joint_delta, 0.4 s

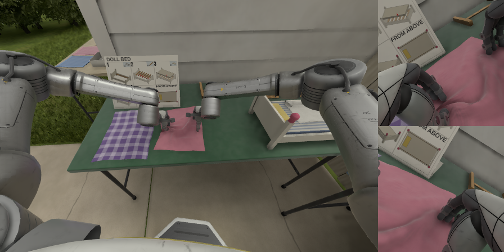R joints 88 33 -96 89 -129 49 -92, 652 23 16, 1 12 -99, 99 16 3, 76, tips 11 3 134, 25 92 135, 7 99 135, -11 93 131. L joints 82 58 -97 111 -139 58 -77, 601 179 15, 4 -12 -99, -99 -15 -3, 24, tips 18 -42 129, 24 -75 135, 7 -88 134, -12 -92 131. Torso joints 632. Base. Head 6 48. Camera 133 9 569, 66 7 -75, 11 -99 0

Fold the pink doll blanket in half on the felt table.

R497501500512488507515470t502526499i499484499m499492500r500494500 L497501501513492509510476t499495499i500512498m500520499r500517500 B500500500
